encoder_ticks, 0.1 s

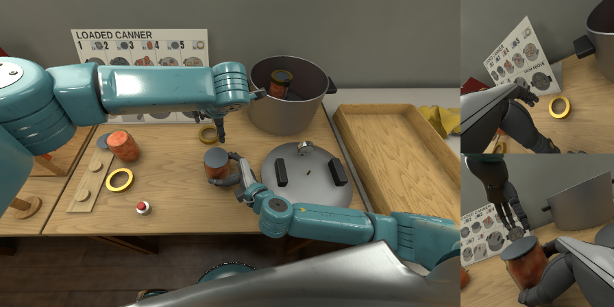R joints 22 36 -68 121 -39 -56 147, 431 -38 833, 48 76 -44, 85 -53 0, 67, tips 15 6 124, 24 88 126, 7 89 125. L joints 97 -2 -100 84 56 -96 115, 518 -36 923, 0 0 -100, -89 -46 0, 91, tips 15 6 124, 24 -100 125, 6 -100 126. Torso joints 279. Base. Camera 149 -15 1322, 56 -12 -82, -21 -98 0
2294,2455,1278,3420,1608,1409,3722,67,15,6,124,24,88,126,7,89,125,3155,2024,913,3004,2689,955,3356,91,15,6,124,24,-100,125,6,-100,126,279,0,0,2048

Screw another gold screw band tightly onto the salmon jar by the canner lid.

2294,2456,1278,3423,1610,1408,3720,52,17,31,122,23,78,126,6,75,123,3077,1999,959,2852,2593,1002,3243,91,15,6,124,24,-100,125,6,-100,126,278,0,0,2048
